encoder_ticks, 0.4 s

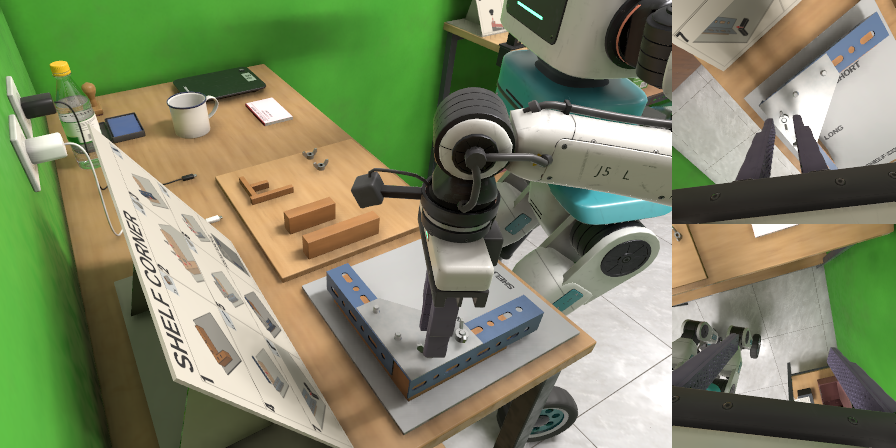R joints 146 71 -113 106 -64 114 -143, 349 -380 296, 0 0 -100, 0 -100 0, 128. L joints 79 79 -73 94 88 -97 7, 420 488 97, 0 0 -100, -12 -99 0, 27. Torso joints 287. Base. Camera 570 831 548, -8 -77 -63, -99 11 0
3710,2857,759,3255,1318,3345,420,128,2944,2949,1222,3118,3052,950,2132,27,287,0,0,2048

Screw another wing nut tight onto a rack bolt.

3710,2857,759,3255,1318,3345,420,128,2920,2947,1250,3116,3047,944,2756,27,287,0,0,2048
